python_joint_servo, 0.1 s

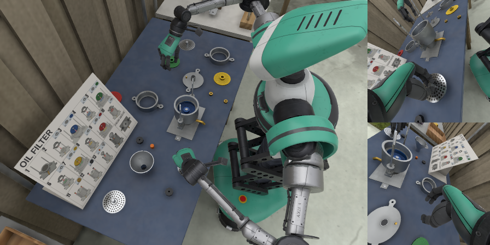R joints 88 88 -74 116 106 -60 -27, 462 -302 910, -2 -3 -100, 64 77 -3, 37, tips 15 20 125, 24 73 126, 7 72 125, -10 40 66, -21 40 59. L joints 64 77 -62 129 95 -55 -28, 399 163 840, 0 0 -100, -30 95 0, 6, tips 16 -35 124, 24 -57 126, 6 -55 125, -10 -40 60, -21 -39 55. Torso joints 183. Base. Camera 420 562 1810, -1 -52 -85, -100 2 -1
right.servo_j([1.545, 1.541, -1.297, 2.019, 1.845, -1.052, -0.467])
right.gripper.move(0.037)
right.move_thumb(0.015, 0.020, 0.125)
right.move_index(0.024, 0.073, 0.126)
right.move_middle(0.007, 0.072, 0.125)
right.move_ring(-0.010, 0.040, 0.066)
right.move_little(-0.021, 0.040, 0.059)
left.servo_j([1.125, 1.342, -1.082, 2.247, 1.660, -0.955, -0.491])
left.gripper.move(0.006)
left.move_thumb(0.016, -0.035, 0.124)
left.move_index(0.024, -0.057, 0.126)
left.move_middle(0.006, -0.055, 0.125)
left.move_ring(-0.010, -0.040, 0.060)
left.move_little(-0.021, -0.039, 0.055)
torso.move(0.183)
base.move(0.000, 0.000, 0.000)

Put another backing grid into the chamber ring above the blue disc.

right.servo_j([1.498, 1.508, -1.294, 1.733, 2.095, -1.235, -1.053])
right.move_thumb(0.015, 0.020, 0.124)
right.move_ring(-0.010, 0.040, 0.065)
left.servo_j([1.213, 1.321, -1.011, 2.318, 1.670, -1.057, -0.320])
left.gripper.move(0.000)
left.move_thumb(0.016, -0.045, 0.121)
left.move_index(0.022, -0.051, 0.124)
left.move_middle(0.006, -0.050, 0.123)
left.move_ring(-0.010, -0.040, 0.058)
left.move_little(-0.021, -0.040, 0.053)
